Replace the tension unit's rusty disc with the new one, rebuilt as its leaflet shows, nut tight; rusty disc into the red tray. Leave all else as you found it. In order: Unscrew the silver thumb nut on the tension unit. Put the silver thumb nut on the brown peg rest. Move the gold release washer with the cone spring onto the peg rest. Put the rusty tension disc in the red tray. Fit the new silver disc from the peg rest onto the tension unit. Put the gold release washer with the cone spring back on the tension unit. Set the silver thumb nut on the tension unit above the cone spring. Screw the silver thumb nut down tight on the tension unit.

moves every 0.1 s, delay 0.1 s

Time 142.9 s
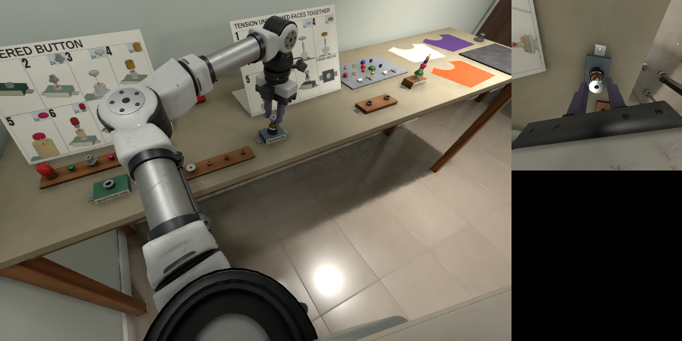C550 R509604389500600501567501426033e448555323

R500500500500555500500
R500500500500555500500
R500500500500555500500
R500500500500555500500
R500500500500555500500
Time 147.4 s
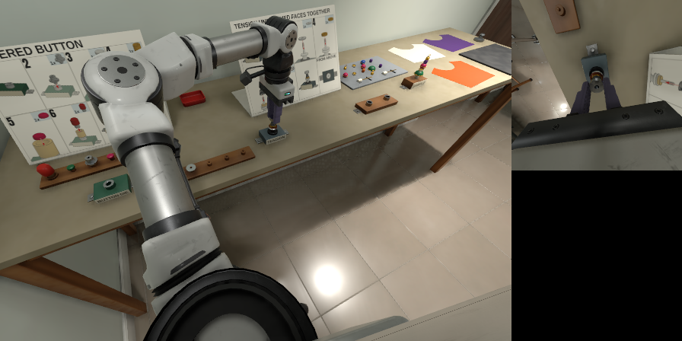C550 R509604389500600500453500588024e451541320

R500500500500501500510
R500500500500503500509
R500500500500514500500
R500500500500528500500
R500500500500541500500
R500500500500550500500
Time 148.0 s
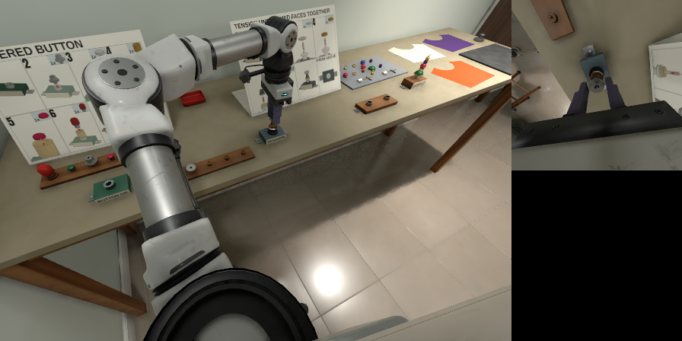C550 R509604389500600500472500596034e450543321

R500500500500554500500
R500500500500555500500
R500500500500555500500
R500500500500555500500
R500500500500555500500
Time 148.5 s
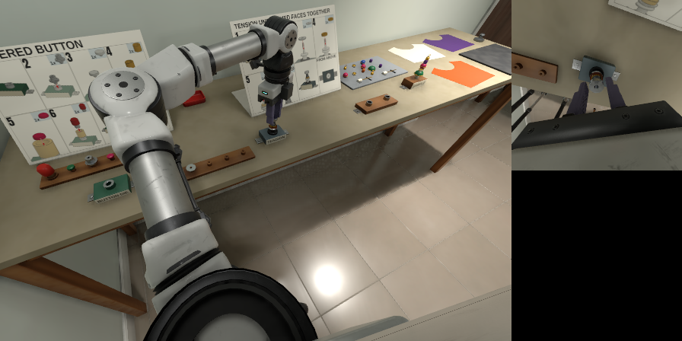C550 R509604389500600500563500577033e449548322

R500500500500555500500
R500500500500555500500
R500500500501555500500
R500500500501555500500
R499500500500555500500
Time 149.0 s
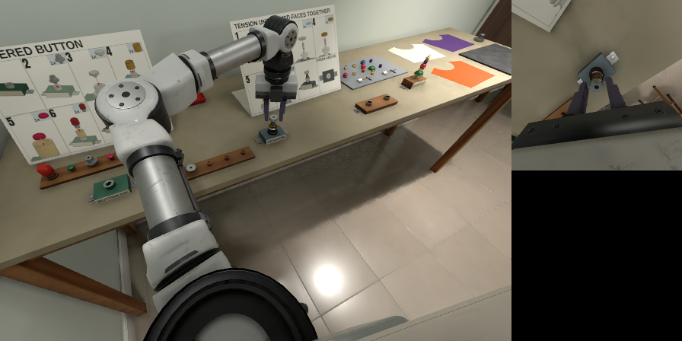C550 R509604389500600500599500487033e448552323

R500500500500555500500
R500500500500555500500
R500500500500555500500
R500500500500555500500
R500500500500555500500
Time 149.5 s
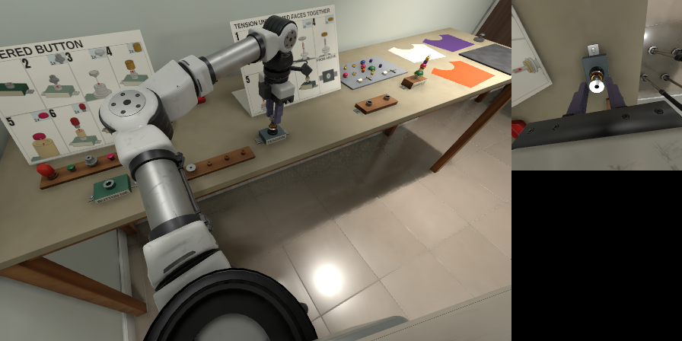C550 R509604389500600500541500409033e448556324

R500500500500555500500
R500500500500555500500
R500501500500555500500e500510502
R500500500500555500500
R500500500500555500500
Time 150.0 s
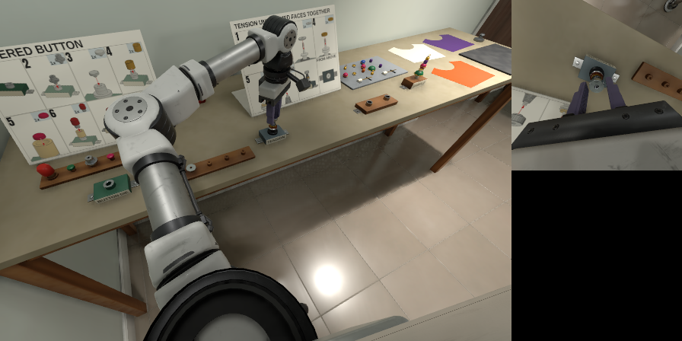C550 R509604389500600500445500417033e448560325

R500500500501555500500
R500500500501553500500
R500500500500546500500
R500500500500536500467
R500500500500520500500
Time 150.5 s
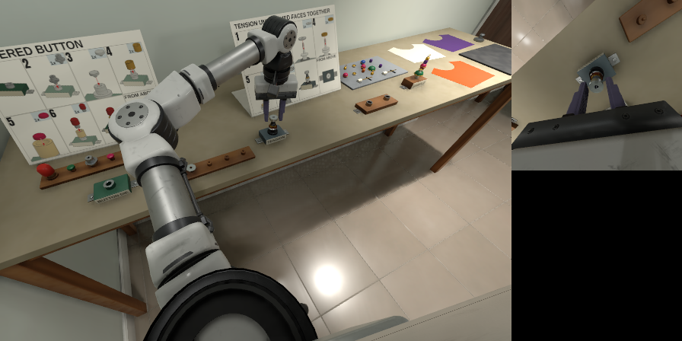C550 R509604389500600500400500498033e448562325

R500500500500504500500
R500500500500486500500
R500500500500472500500
R500500500500459500500
R500500500499450500500
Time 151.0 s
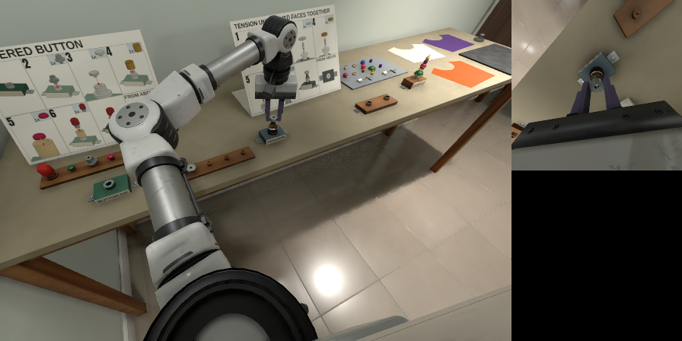C550 R509604389500600500400500495024e448562325

R500500500499446500500
R500500500500445500500
R500500500500445500500
R500500500499445500500e501498500
R500500500499445500500
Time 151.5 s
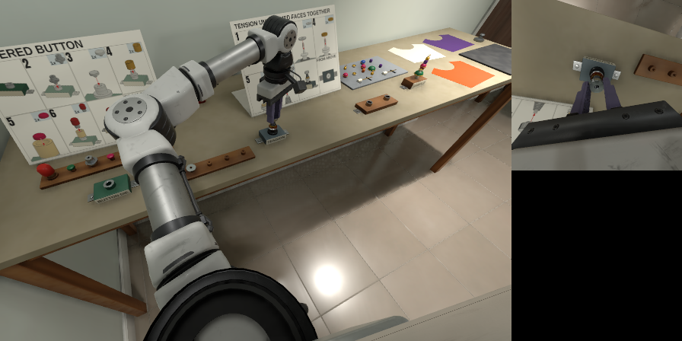C550 R509604389500600500448500415024e448559324

R500500500499445500500
R500500500500445500500
R500500500500445500500
R500500500499445500500
R500500500499445500500
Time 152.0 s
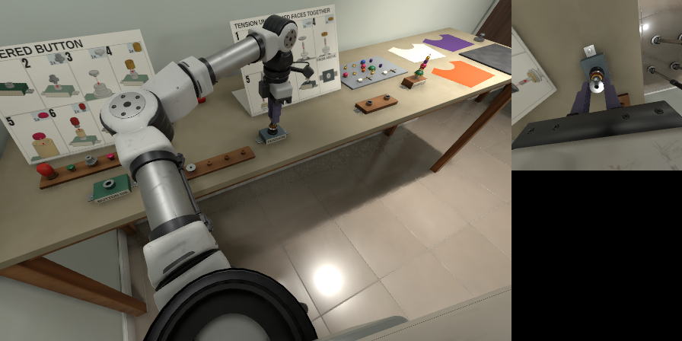C550 R509604389500600501535500406024e448556324

R500500500499445500500
R500500500500445500500
R500500500500445500500
R500500500500445500500e500496499
R500500500500445500500
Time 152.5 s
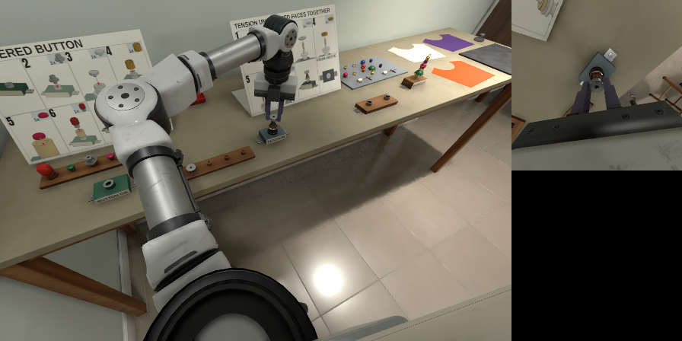C550 R509603389500600500600500490024e448552323

R500500500500445500500
R500500500500445500500
R500500500500445500500
R500500500500445500500
R500500500500445500500
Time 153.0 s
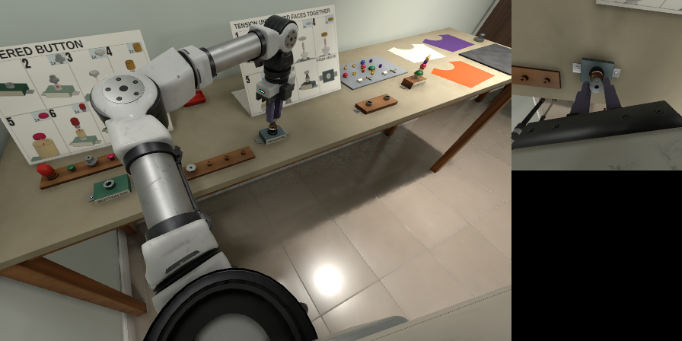C550 R509604389500600500561500579024e449549322

R500500500500445500500
R500500500500446499500
R500500500500454500500
R500501500500464500500
R500501500500480500500
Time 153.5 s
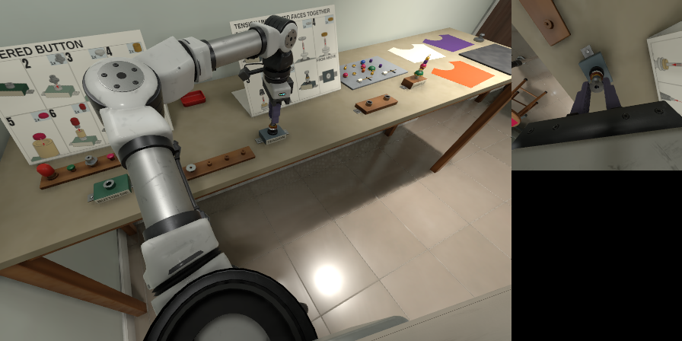C550 R509604389500600500476500597024e450543321

R500501500500493500500
hold
hold
R500501500500501500510
R500501500500504500509
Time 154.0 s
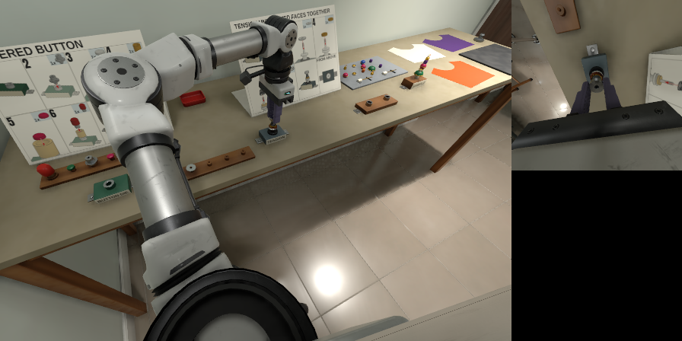C550 R509604389500600500453500588024e451542320

R500501500500515500500
R500501500500528500500
R500500500500541500500
R500500500500550500500
R500499500500554500500
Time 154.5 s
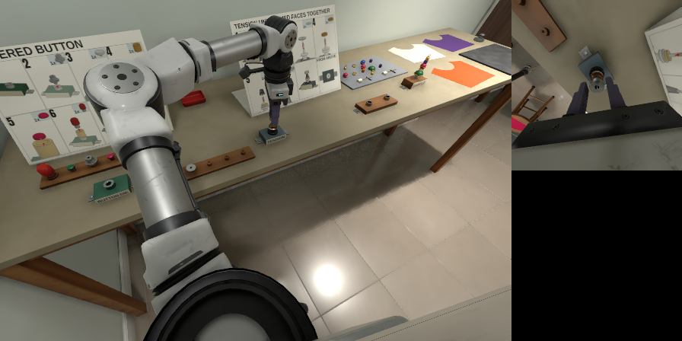C550 R509604389500600500498500600033e450544321

R500500500500555500500
R500500500500555500500
R500500500500555500500
R500500500501555500500
R500500500501555500500
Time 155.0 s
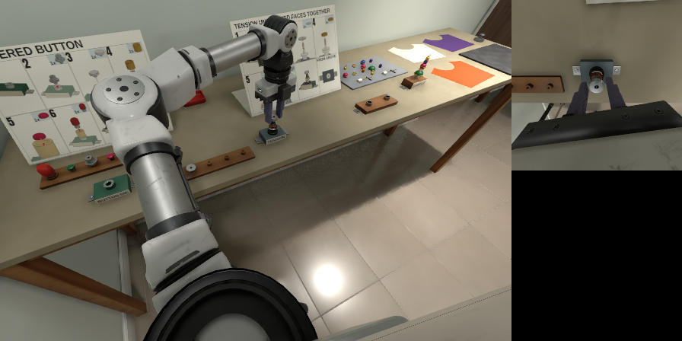C550 R509604389500600500584500555033e449549322

R500500500500555500500
R500500500500555500500
R500500500500555500500
R500500500500555500500
R500500500500555500500
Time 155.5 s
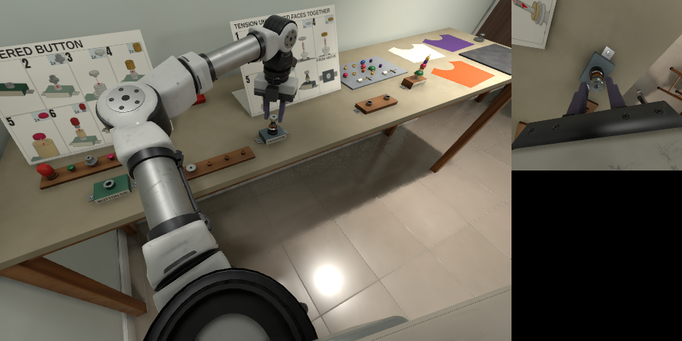C550 R509604389500600500591500458033e448554323

R500500500500555500500
R500500500500555500500
R500501500500555500500
R500500500501555500500
R500500500500555500500
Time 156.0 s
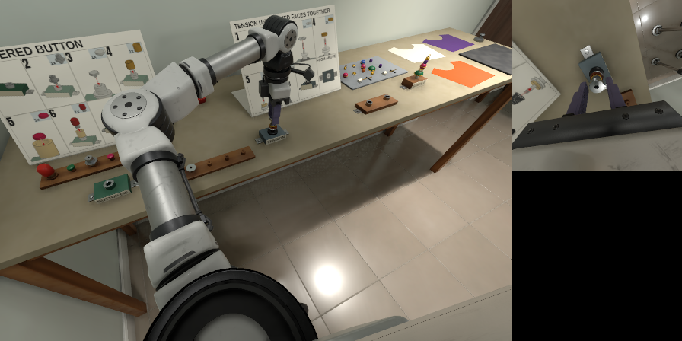C550 R509604389500600500512500401033e448557324

R500500500500555500500
R500500501500555500500
R500500500500555500500
R500500500500555500500e500507501
R500500500500555500500
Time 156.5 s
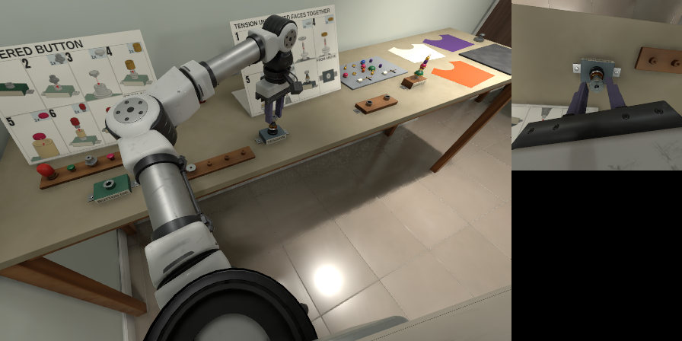C550 R509604389500600500422500437033e448560325

R500500500500554500500
R500500500500546500500
R500500500500536500467
R500500500500520500500
R500500500500504500500
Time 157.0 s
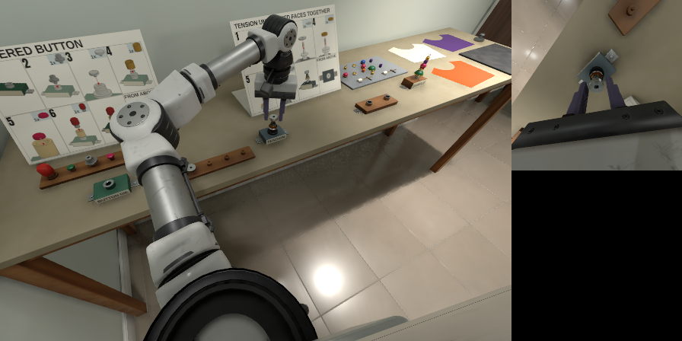C550 R509603389500600500401500514033e448562325

R500500500500486500500
R500500500500472500500
R500500500500459500500
R500500500500450500500
R500500500500446500500e500499500
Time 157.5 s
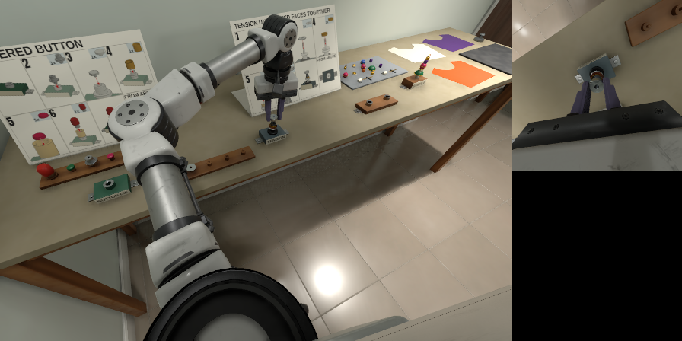C550 R509603389500600500402500479024e448561325

R500500500500445500500
R500500500500445500500
R500500500500445500500
R500500500499445500500
R500500500499445500500
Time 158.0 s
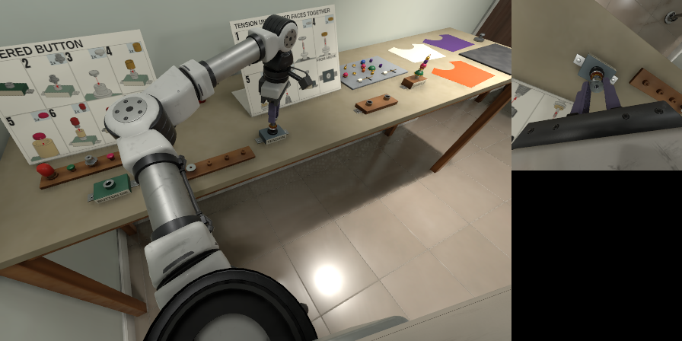C550 R509603389500600500475500403024e448559325

R500500500500445500500
R500500500500445500500
R500500500500445500500
R500500500500445500500
R500500500499445500500
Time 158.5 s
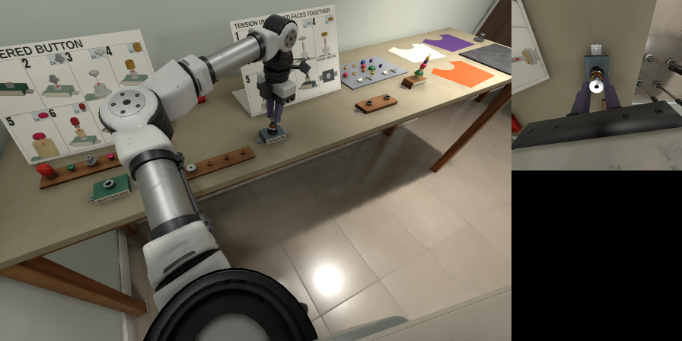C550 R509603389500600500569500428024e448556324

R500500500499445500500e501496499
R500500500500445500500
R500500500500445500500
R500500500500445500500
R500500500500445500500
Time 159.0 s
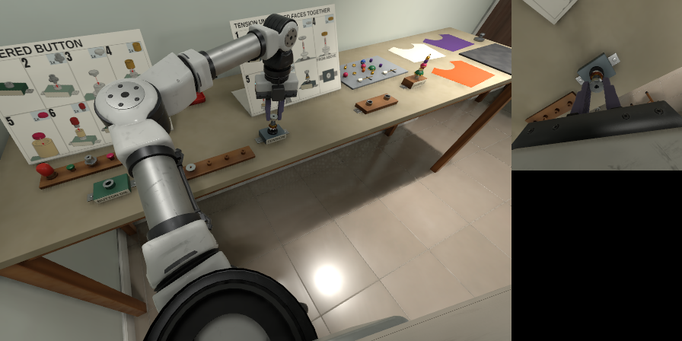C550 R509603389500600500599500510024e448552323

R500500500500445500500
R500500500500445500500
R500500500500445500500
R500500500500445500500
R500500500500445500500e502493499
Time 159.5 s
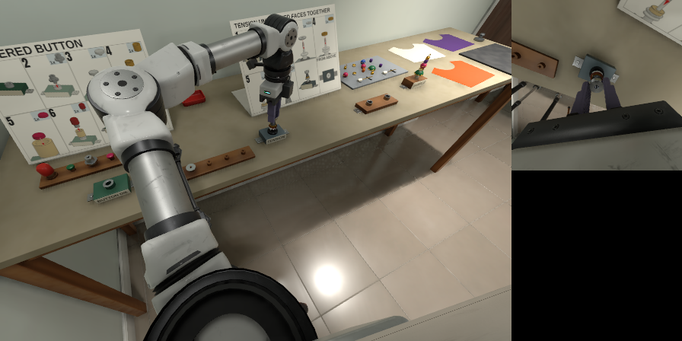C550 R509603389500600500535500594024e449547322

R500499500500447500500
R500499500500454500500
R500498500500464500500
R500499500500480500500
R500500500500493499500
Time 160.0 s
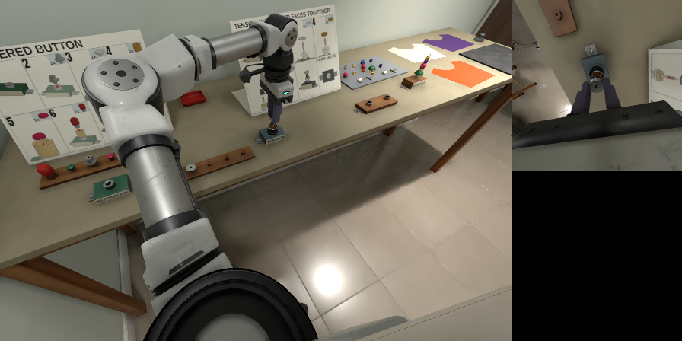C550 R509603389500600500456499590024e450543321

hold
hold
R500490500
R499482499499502501500
R494484495500509501500
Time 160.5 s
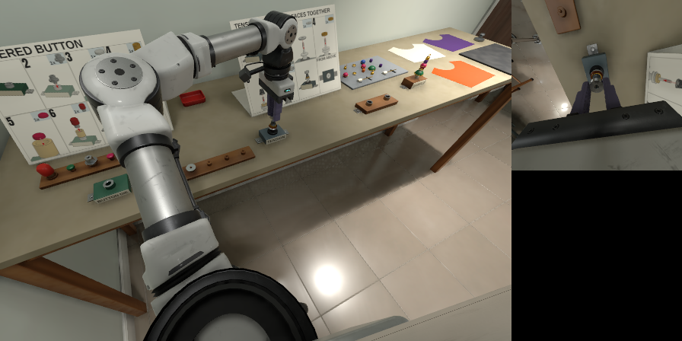C550 R509600389500600500454500589024e450542320

R487492489500517500500
R476500481500528500500
R469506475500539500500e463516482
R465510472500544500500e459527481
R464510472499546500500e462523477
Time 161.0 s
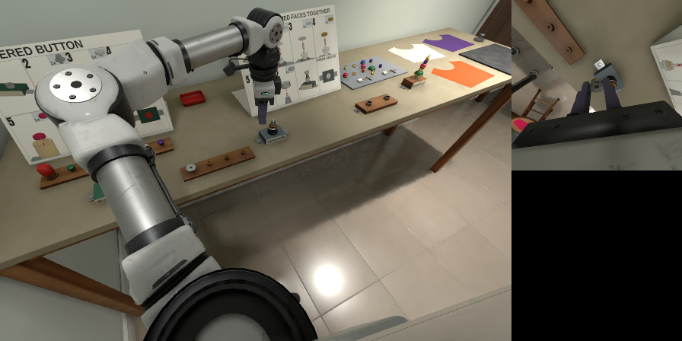C550 R498599380500600501501499600024e440543314

R464510471499546500500e465518473
R465510471500546500500e468510469
R467512473500544500500e472508469
R470512476500540501500
R477509482500530500500
